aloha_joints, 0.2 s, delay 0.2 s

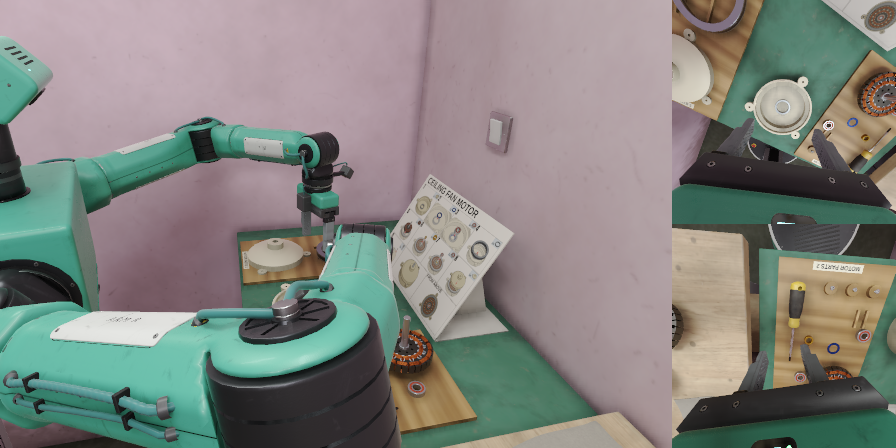R joints 124 54 -125 118 -75 76 -124, 502 -277 159, -1 0 -100, 0 100 0, 48. L joints 99 27 -88 92 -82 96 -109, 602 81 207, -1 0 -100, 9 -100 0, 85. Torso joints 623. Base. Camera 208 -744 651, 43 80 -41, 88 -47 2
[1.720, 0.463, -1.534, 1.609, -1.428, 1.671, -1.899, 0.77, 2.165, 0.945, -2.174, 2.058, -1.312, 1.334, -2.164, 0.44, 0.623, 0.000, 0.000, 0.000]

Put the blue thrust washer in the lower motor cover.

[1.668, 0.527, -1.570, 1.451, -1.491, 1.632, -2.072, 0.77, 1.991, 0.704, -2.156, 1.905, -1.351, 1.184, -2.078, 0.44, 0.623, 0.000, 0.000, 0.000]
